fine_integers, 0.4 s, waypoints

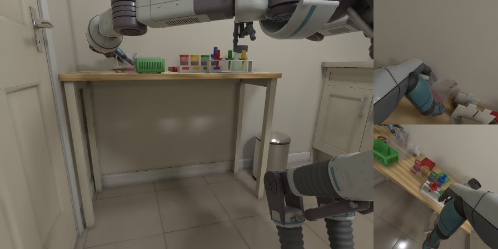R 514 142 994, -12 -2 -99, 98 16 -12, 86, tips 21 -14 152, 22 130 153, 8 54 93. L 919 708 901, 44 -72 -54, -89 -43 -15, 70, tips 21 -13 153, 30 -104 155, 5 -101 155. Camera -477 578 887, 95 -16 -28, -17 -99 0
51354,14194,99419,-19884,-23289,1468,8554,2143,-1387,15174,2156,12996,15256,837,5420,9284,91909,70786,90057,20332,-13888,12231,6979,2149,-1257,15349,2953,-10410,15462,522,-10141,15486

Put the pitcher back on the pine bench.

53359,13212,99495,-20251,-23115,1330,6275,2163,191,15302,2160,11268,15438,819,5441,9334,92056,70789,89917,20336,-13899,12233,6996,2130,-1205,15354,2964,-10516,15458,537,-10237,15486
